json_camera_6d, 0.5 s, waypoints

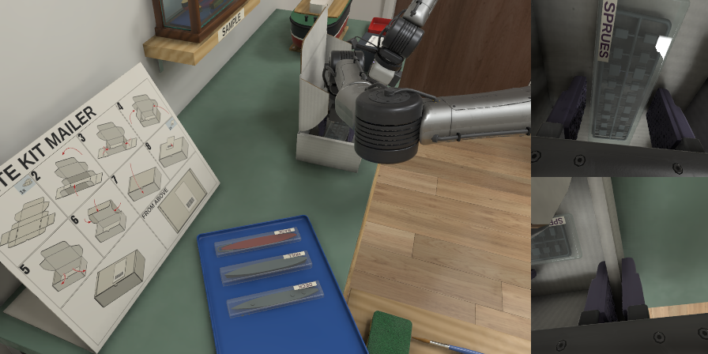R 265 -217 1141, -32 62 71, 33 -63 70, 9. L 178 -115 1085, 0 75 66, 94 23 -25, 62. Base. Camera 1451, 0 -75 -66
{"right": {"position": [0.265, -0.217, 1.141], "rotation": [-0.886, -0.463, 0.002, 0.330, -0.629, 0.704], "gripper": 0.009}, "left": {"position": [0.178, -0.115, 1.085], "rotation": [0.340, -0.625, 0.703, 0.940, 0.227, -0.253], "gripper": 0.062}, "base": [0.000, 0.000, 0.000]}

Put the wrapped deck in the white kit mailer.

{"right": {"position": [0.264, -0.217, 1.141], "rotation": [-0.887, -0.462, 0.002, 0.330, -0.630, 0.703], "gripper": 0.007}, "left": {"position": [0.185, -0.170, 1.021], "rotation": [0.340, -0.625, 0.703, 0.940, 0.227, -0.253], "gripper": 0.062}, "base": [0.000, 0.000, 0.000]}
